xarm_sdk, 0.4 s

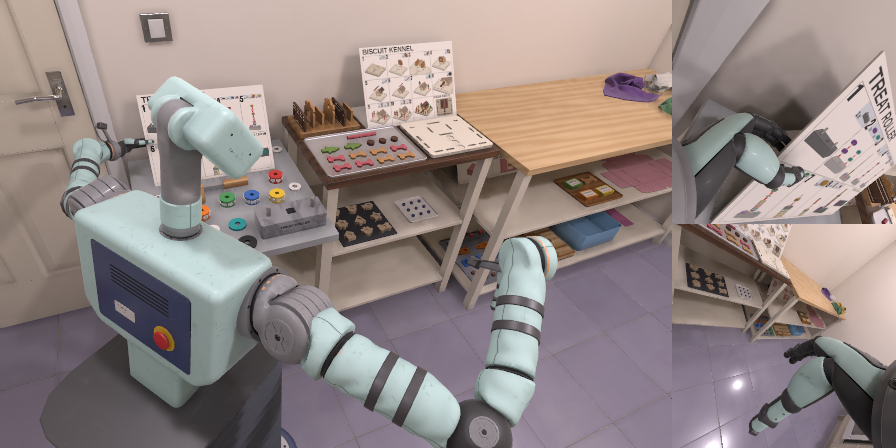R 430 -498 268, 0 0 -100, 100 0 0, 81, tips 13 -10 103, 18 89 104, 3 90 105. L 519 681 133, 80 -59 0, -51 -69 50, 30, tips 13 -18 104, 20 -60 105, 5 -61 105. Base. Camera -288 -478 942, 67 35 -65, 52 -85 8
right.set_servo_cartesian([429.9, -498.0, 268.0, -179.9, -0.1, 90.0])
right.set_gripper_position(850)
right.move_thumb(12.6, -10.4, 103.3)
right.move_index(17.8, 89.0, 104.3)
right.move_middle(3.4, 89.6, 105.3)
left.set_servo_cartesian([519.4, 681.2, 133.5, 89.7, -59.7, 53.8])
left.set_gripper_position(319)
left.move_thumb(12.8, -17.7, 104.2)
left.move_index(19.7, -60.2, 105.1)
left.move_middle(5.3, -60.8, 105.3)
base.move(0.0, 0.0, 0.0)

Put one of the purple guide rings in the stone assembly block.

right.set_servo_cartesian([429.8, -497.8, 268.1, -179.9, -0.1, 90.0])
right.move_thumb(12.6, -10.3, 103.3)
left.set_servo_cartesian([519.4, 681.8, 133.0, 89.7, -59.6, 53.8])
left.set_gripper_position(225)
left.move_thumb(12.8, -22.7, 104.2)
left.move_index(19.8, -56.2, 105.1)
left.move_middle(5.3, -55.6, 105.3)
